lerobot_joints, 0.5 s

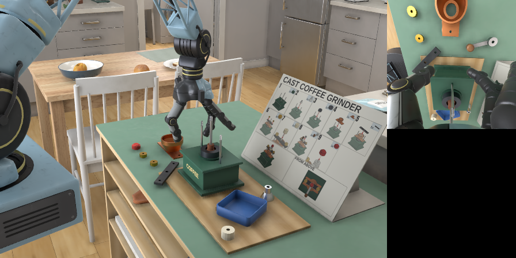R joints -24 46 -2 97 3 37 33, 708 262 904, 0 0 -100, 97 -23 0, 74, tips 0 -50 176, 30 124 157, 0 47 178, -30 121 161. Torso joints 565. Camera -69 -703 1445, 58 71 -39, 78 -63 0
{"j1.pos": -23.6, "j2.pos": 45.6, "j3.pos": -2.2, "j4.pos": 97.5, "j5.pos": 2.6, "j6.pos": 36.8, "j7.pos": 33.0, "grip.pos": 48, "thumb_x.pos": 0.0, "thumb_y.pos": -50.4, "thumb_z.pos": 175.8, "index_x.pos": 30.3, "index_y.pos": 124.4, "index_z.pos": 157.1, "middle_x.pos": 0.0, "middle_y.pos": 46.6, "middle_z.pos": 178.3, "ring_x.pos": -30.3, "ring_y.pos": 120.7, "ring_z.pos": 160.5, "t1.pos": 564.7}

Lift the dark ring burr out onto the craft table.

{"j1.pos": -16.3, "j2.pos": 39.8, "j3.pos": -2.1, "j4.pos": 104.8, "j5.pos": 2.1, "j6.pos": 35.6, "j7.pos": 26.0, "grip.pos": 46, "thumb_x.pos": 0.0, "thumb_y.pos": -46.8, "thumb_z.pos": 175.9, "index_x.pos": 30.3, "index_y.pos": 124.5, "index_z.pos": 157.1, "middle_x.pos": 0.0, "middle_y.pos": 45.5, "middle_z.pos": 177.8, "ring_x.pos": -30.3, "ring_y.pos": 124.8, "ring_z.pos": 156.5, "t1.pos": 564.6}
